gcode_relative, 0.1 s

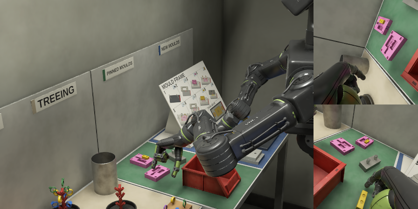R 371 -81 32, 2 34 -94, 100 -10 -1, 35, tips 15 12 125, 15 82 126, 6 43 74, -10 40 66, -21 39 59. L 486 169 103, 21 45 -87, -91 40 -1, 50, tips 15 -2 125, 15 -91 125, 7 -44 74, -10 -40 66, -22 -39 59. Base. Camera 125 1388 847, 27 -89 -37, -96 -28 -4

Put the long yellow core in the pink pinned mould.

T1 G91 G1 X-0.1 Y-0.2 Z-1.4 A0.0 B0.0 C0.0 S34.8
